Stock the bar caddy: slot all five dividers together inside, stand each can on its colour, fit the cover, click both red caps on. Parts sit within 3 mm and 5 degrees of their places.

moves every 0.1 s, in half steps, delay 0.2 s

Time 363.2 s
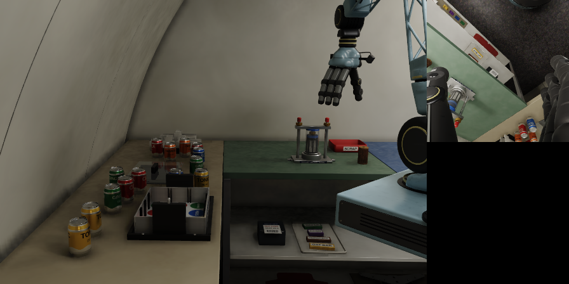C512 R619546639500600501423500437152t500408676i530590678m500590678r470590678e628436530

hold
R493500499500498500500t500503500i500497500m500497500r500497500
R480500497500496500500t500507500i500493500m500493500r500493500
R453500493500490500500t500510500i500490500m500490500r500490500
R426498489500484500500t500510499i500490499m500490499r500490499
R407500481500478500500t500509499i500490499m500490499r500490499
R399500476500478500500t500507500i500490500m500490500r500490500
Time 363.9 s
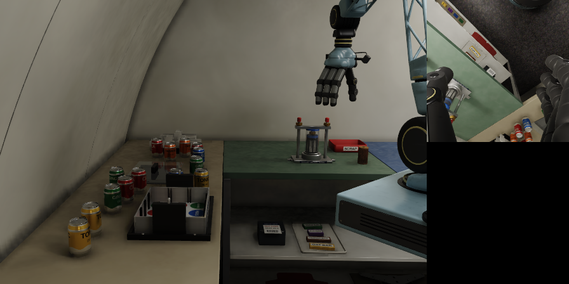C512 R613546638500600500426500433141t500416677i530581679m500581679r470581679e627436530

R397500471500476500500t500506500i500490500m500490500r500490500
R398498469500476500500t500507500i500490500m500490500r500490500
R399500465500476500500t500507500i500489500m500489500r500489500
R402500462499478501500t500508499i500489500m500489500r500489500
R405500457499478501500t500509499i500489500m500489500r500489500
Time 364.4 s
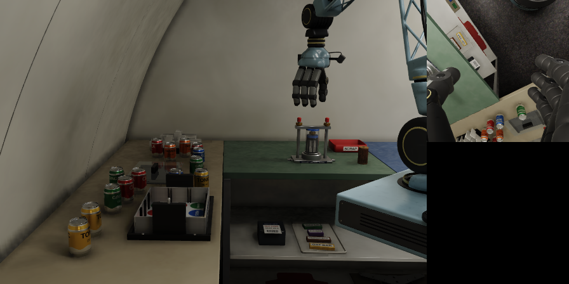C512 R587546632500600501440501420114t500428676i530564678m500564678r470564678e623436529

R405500454500476503500t500509500i500489500m500489500r500489500
R409500450501476501500t500509500i500489500m500489500r500489500
R415500450500478500500t500510500i500489500m500489500r500489500
R429500458499482501500t500511500i500489500m500489500r500489500
R450500471499488501500t500510500i500488500m500488500r500488500
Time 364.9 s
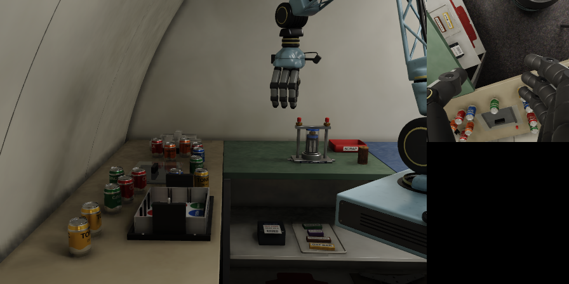C512 R564546620500600501458501409085t500440676i530547678m500547678r470547678e620436526

R474500483499492501500t500510500i500488500m500488500r500488500
Rt500511500i500488500m500488500r500488500
Rt500511500i500489500m500489500r500489500
Rt500512500i500489500m500489500r500489500
Rt500512500i500495500m500495500r500495500
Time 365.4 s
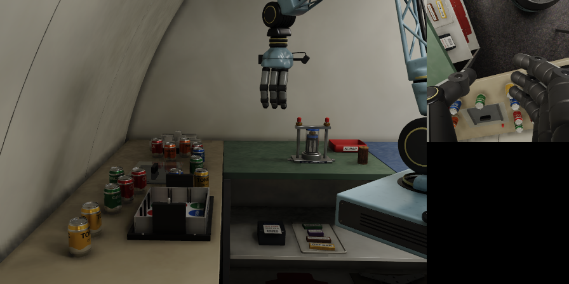C512 R554546614500600500466500406052t500455676i530530678m500530678r470530678e618436526

Rt500512500i500495500m500495500r500495500
Rt500512500i500496500m500496500r500496500
Rt500512500 B500500499
Rt500503499i500497499m500497499r500497499 B500500493
Rt500509496i500494498m500494498r500494498 B500500481
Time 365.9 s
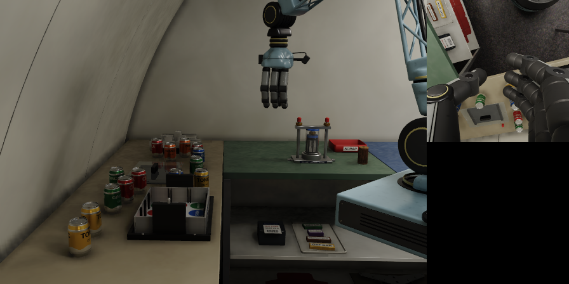C512 R555546615500600500465500406025t500472676i530520678m500520678r470520678e618436526

Rt500503500i500499500m500499500r500499500 B500500467
Rt500502500 B500500455
R503500503t500506498i500498499m500498499r500498499 B500500444
R503500503500502500500t500500501i500502501m500502501r500502501 B500500435
Rt500501500i500499500m500499500r500499500 B500500428
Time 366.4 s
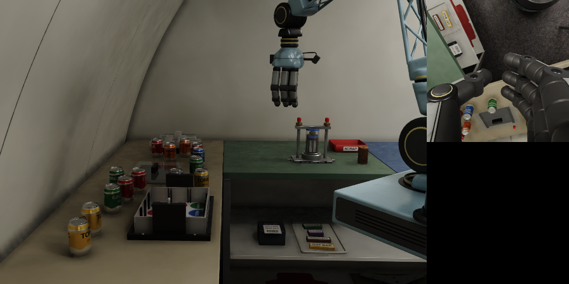C512 R567546623500600500456500410015t500478675i530517678m500517678r470517678e621436528

Rt500504499i500498499m500498499r500498499 B500500424
Rt500499501i500501500m500501500r500501500 B500500422
B500500423
B500500426
R501500498 B500500431
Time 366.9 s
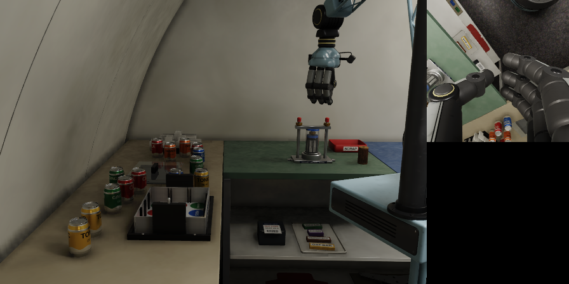C512 R604546638500600500434500425012t500481675i530516677m500516677r470516677e631436533

B500500438
B500500448
R498498499 B500500460
B500500473
R496500499 B500500486
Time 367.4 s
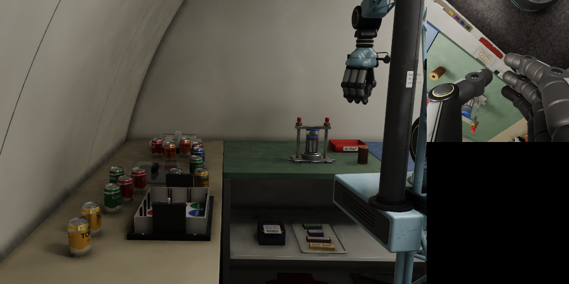C512 R637546643499600500420500441015t500479676i530518678m500518678r470518678e641436534

R496500499 B503500498
B510500509
B521500519
R499502504500498500500 B531501528
R497502504 B541501536
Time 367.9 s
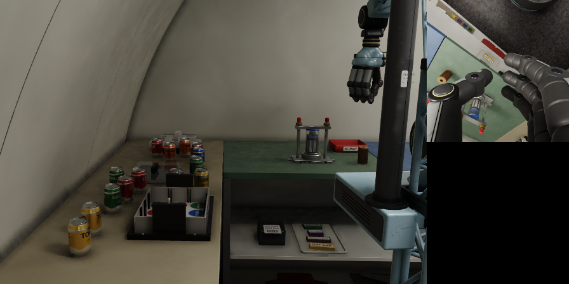C512 R640545645500600500418500442015t500479676i530518678m500518678r470518678e643436536

B549502543
R498500501 B557503549
B563503555
B568504558
B572504562
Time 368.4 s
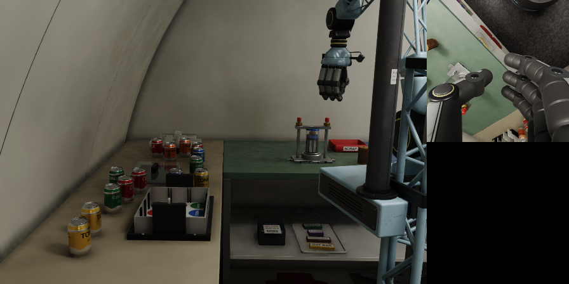C512 R614546667499600500428500431015t500479676i530518678m500518678r470518678e634436556

R498500499 B574504564
B575504563
B574505564
B572504562
B568504557
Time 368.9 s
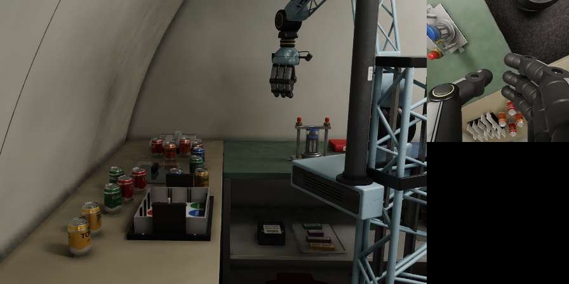C512 R570546691499600500445500417015t500479676i530518678m500518678r470518678e614436587

B563503553
B556503549
B548502541
B540502534
B531501525
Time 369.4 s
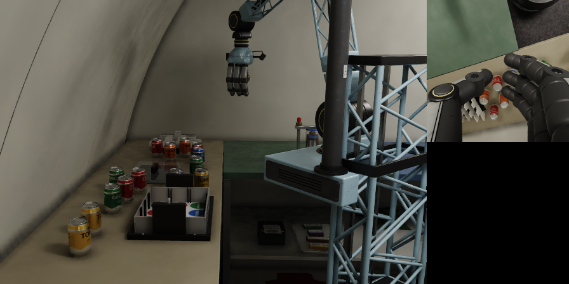C512 R527546705500600500462500408015t500479676i530518678m500518678r470518678e589436612

R503500500 B520501517
B510501508
R506498500
hold
hold
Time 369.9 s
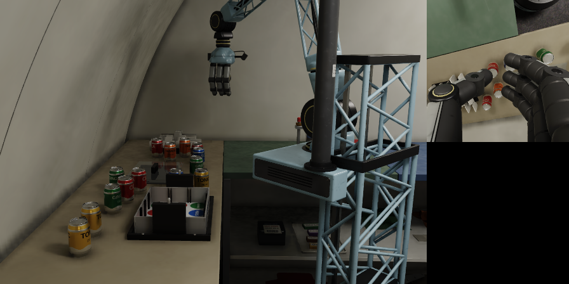C512 R512546708500600500468500405015t500479676i530518678m500518678r470518678e578436621

hold
R491510511500498500500 B500500500
R478522524500496500500
R459542547500494500500
R446556562500492500500
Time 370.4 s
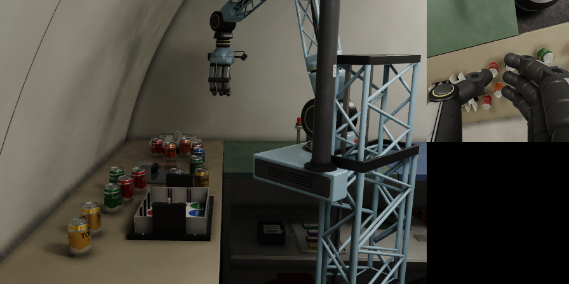C512 R511547709499600500469500405015t500479676i530518678m500518678r470518678e577436622

R436566572500490500500
R433570575500488500500
R433570575501488501500
R435568576503488500500
R435568576503490500500
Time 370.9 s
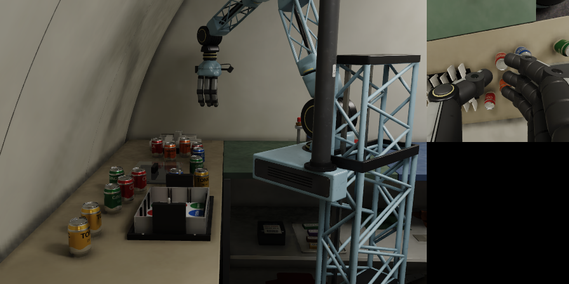C512 R497562725500600499476499403015t500479676i530518678m500518678r470518678e564444640

R433568578501488501500
R432570576501488501500
R435568576501488501500
R433568575501490501500e441582568
R435568576501490501500
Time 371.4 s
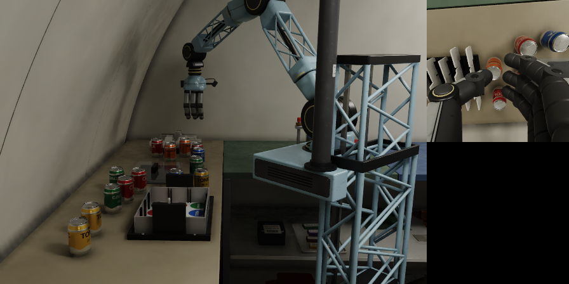C512 R480579744500600499486499401015t500479676i530518678m500518678r470518678e549460661

R435568576503490500500
R438566571503488500500
R452554554
R471538533503494503500
R487518515
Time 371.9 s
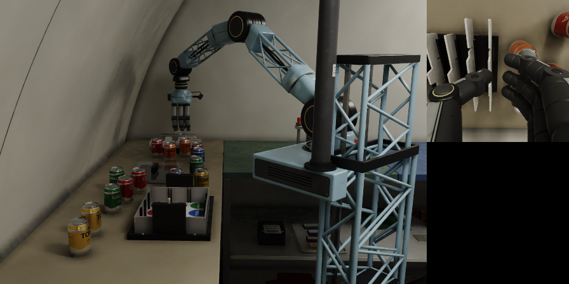C512 R464596762501600499495499400015t500479676i530518678m500518678r470518678e534484678

hold
hold
hold
hold
hold
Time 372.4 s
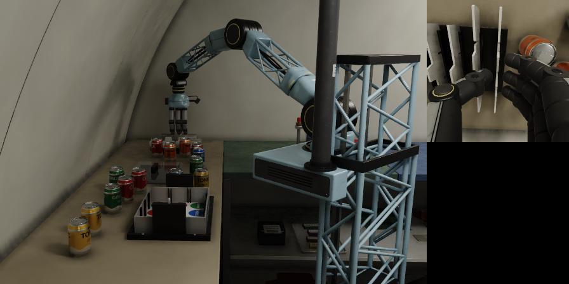C512 R462599765500600500497500400015t500479676i530518678m500518678r470518678e532490682

R500510500
R499522501
R499538501499502499500
R499546501t500501500i500499500m500499500r500499500
R500540500t500504500i500496500m500496500r500496500
R500528500
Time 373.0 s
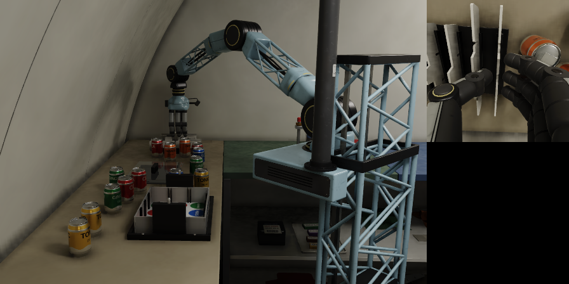C512 R461603766500600500496500400015t500479676i530518678m500518678r470518678e531492683

Rt500504500i500496500m500496500r500496500
R500504500t500504500i500496500m500496500r500496500
Rt500504500i500496500m500496500r500496500
Rt500504500i500496500m500496500r500496500
Rt500504500i500496500m500496500r500496500
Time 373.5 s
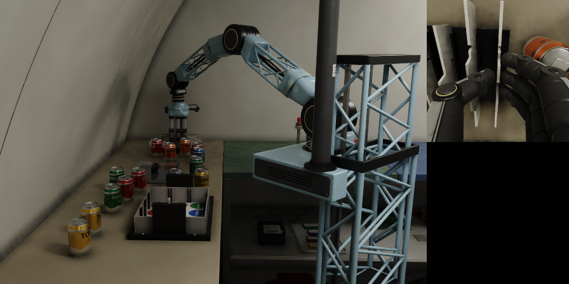C512 R461610766500600500496500400006t500484676i530513678m500513678r470513678e530495684

Rt500501500i500501500m500501500r500501500
Rt500505498i500499499m500498499r500499499
Rt500510495i500496498m500495498r500496498
Rt500512494i500493497m500493497r500494497
R500492500m500493497
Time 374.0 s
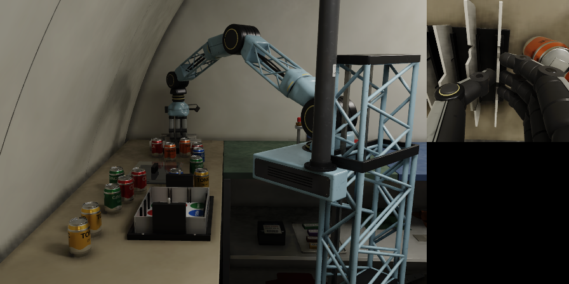C512 R461610766500600500496500400002t500487676i530511678m500511678r470510678e530495684

R500476500t500511495m500492497r500495498
R501450499
R502424496i500493498
R500410483500504500500
R499408465500508500500e509444458
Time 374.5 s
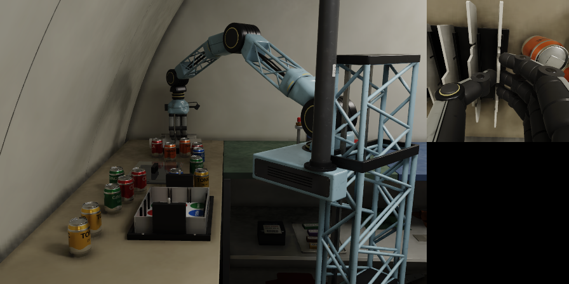C512 R461605766500600500496500400000t500488675i530510677m500510678r470509677e531493683

R500428436500514500500
R501458408497520500500
R502482390497522500500
R503494384497524500500
R503494381497526500500
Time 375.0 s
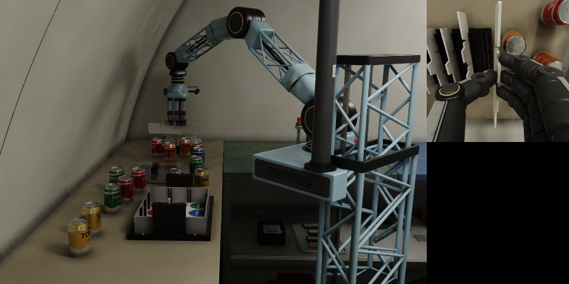C512 R461587754500600500487500401000t500488675i530510678m500510678r470509677e534478672

R504494383497526500500
R503494384497524500500
R501494383497524500500
R501494383497526500500e510454429
R501494383497526500500e510458429
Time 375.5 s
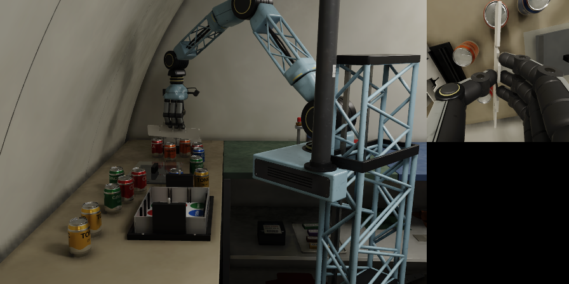C512 R462585725499600498466498406000t500488675i530510678m500510678r470509677e537463655

R501492383497524500500
R502494384496524501500
R503494384496524501500
R501494383497526500500
R501494383499526501500
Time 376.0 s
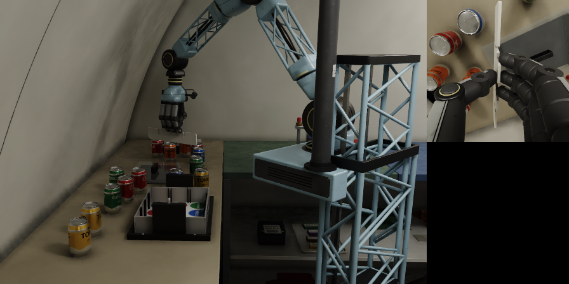C512 R462584695498600497446496416000t500488675i530510678m500510678r470509677e541452637

R503494381499524501500
R504494383499524501500
R501494383497524500500
R500494384496526501500
R502494384497526503500
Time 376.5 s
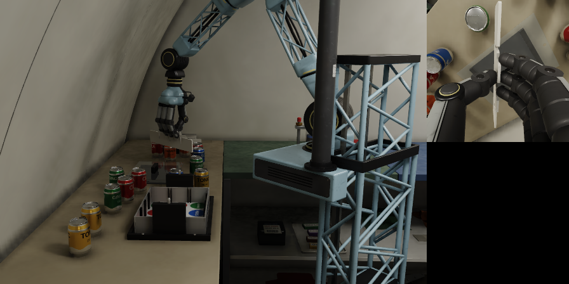C512 R463583665496600497429495430000t500488675i530510678m500510678r470509677e548444622

R504494383499524501500i500493497r500496500
R503494381499524501500
R500494384499524501500
R501494385497526503500
R503496384499526501500
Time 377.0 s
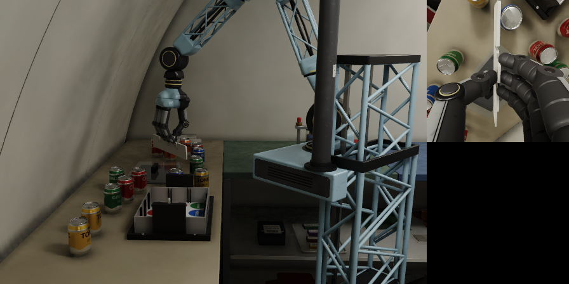C512 R463581635494600497415493447000t500488675i530509677m500510678r470509678e554440610

R502500384499524501500e514494456
R501504383499524501500
R501506383497524503500
R502506384497526503500
R502506384499526501500r500495497
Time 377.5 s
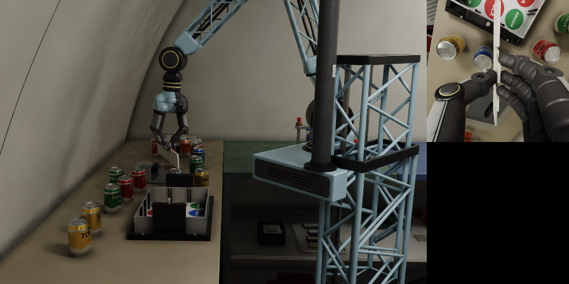C512 R463581606492600497406491467000t500488675i530509677m500510678r470509678e558438600

R501506383500524503500
R501508383500524503500
R501508385498524504500
R501508388499524501500
R502508404499522501500
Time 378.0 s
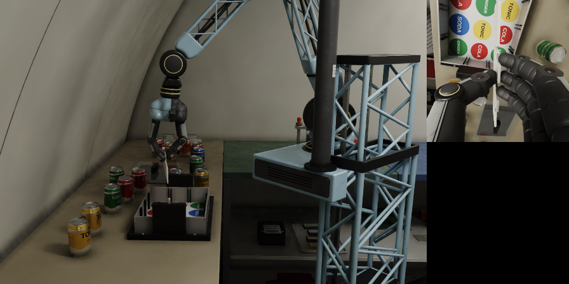C512 R464583577489599499401489488000t500488675i530509677m500510678r470509677e558438591

R501512432499516501500
R501510463499508501500
R500504486
hold
hold
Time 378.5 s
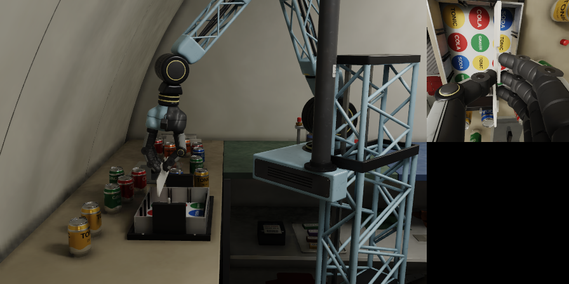C512 R464586556488599501401488504000t500488675i530509677m500510678r470509677e555440583

hold
R501504499499502501500
R503506494
R503506494
R503508497
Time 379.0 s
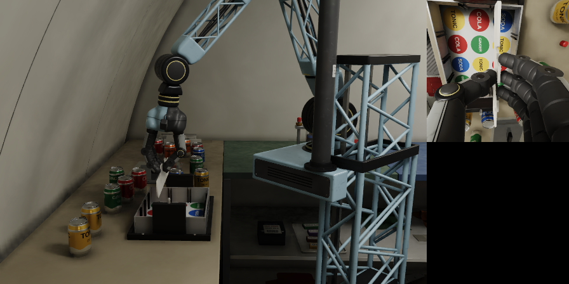C512 R464586555488599500401488504000t500488675i530509677m500510678r470509677e555440583

R501524501497502500500
R501542501t500510496m500491496r500496498
R500550503497500500500
R500548500
R501538501
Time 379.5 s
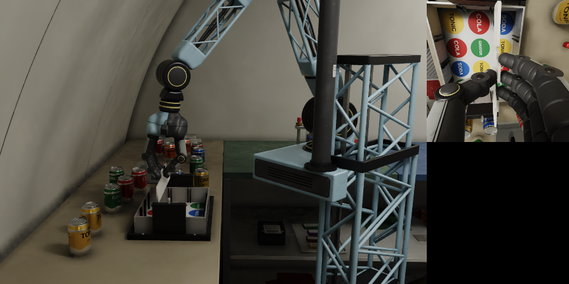C512 R464591555487599499401488506000t500488675i530509677m500510678r470509677e552441582

R500532500
R501526501496500501500
R501524501490500501500
R501532504
R500542503494500500500
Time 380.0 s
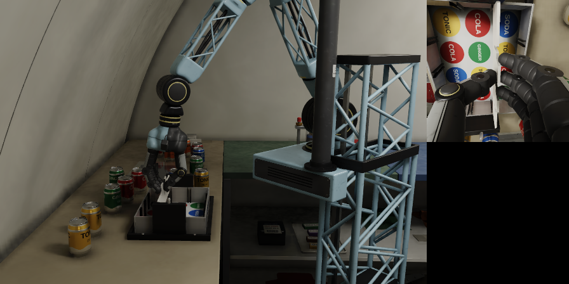C512 R464601554487599497401487506000t500488675i530509678m500510678r470509677e545444581

R500548500
R500544500500500500500
R501532499503500500500
R500520497506500500500t500508497i500495498m500494497r500498499
Rt500503499i500498499m500498499r500499500
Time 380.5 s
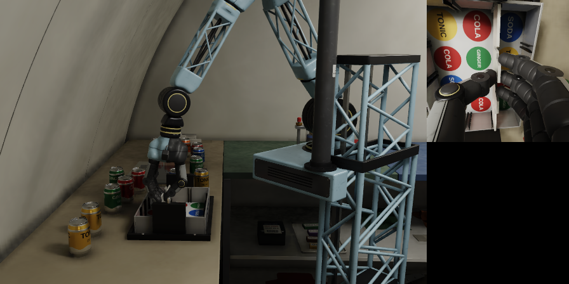C512 R464609555487599494401488506000t500488675i530509677m500510678r470508677e538447581

Rt500499500i500501500m500501500r500501500
R500504500
R500502500t500499500i500501500m500501500r500501500e500500489
Rt500499500i500501500m500501500r500501500e502500490
Rt500497500i500503500m500503500r500503500
